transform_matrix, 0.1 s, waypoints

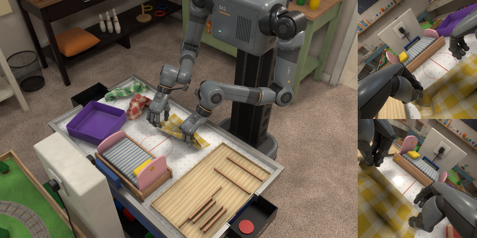R 525 -71 45, -1 6 -100, 99 11 0, 35, tips 17 21 124, 26 72 124, 6 72 125, -15 72 121. L 538 104 70, 0 -5 -100, -99 13 -1, 0, tips 16 -39 124, 24 -52 125, 6 -52 125, -13 -48 121. Base. Camera 1203 753 1070, -50 -52 -69, -70 72 -4
right matrix: -0.106 0.994 -0.005 0.525 0.992 0.106 0.063 -0.071 0.064 0.001 -0.998 0.045; gripper: 0.035; thumb: 0.017 0.021 0.124; index: 0.026 0.072 0.124; middle: 0.006 0.072 0.125; ring: -0.015 0.072 0.121
left matrix: -0.133 -0.991 0.005 0.538 -0.990 0.132 -0.045 0.104 0.044 -0.011 -0.999 0.070; gripper: 0.000; thumb: 0.016 -0.039 0.124; index: 0.024 -0.052 0.125; middle: 0.006 -0.052 0.125; ring: -0.013 -0.048 0.121
base: 0.000 0.000 0.000

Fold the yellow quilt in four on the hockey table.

right matrix: -0.106 0.994 -0.004 0.529 0.992 0.106 0.063 -0.070 0.063 0.003 -0.998 0.043; middle: 0.006 0.073 0.125; ring: -0.015 0.072 0.122
left matrix: -0.123 -0.992 0.007 0.538 -0.991 0.123 -0.053 0.104 0.052 -0.014 -0.999 0.069; thumb: 0.020 -0.066 0.113; index: 0.023 -0.035 0.118; middle: 0.006 -0.045 0.121; ring: -0.013 -0.049 0.121
base: 0.000 0.000 0.001
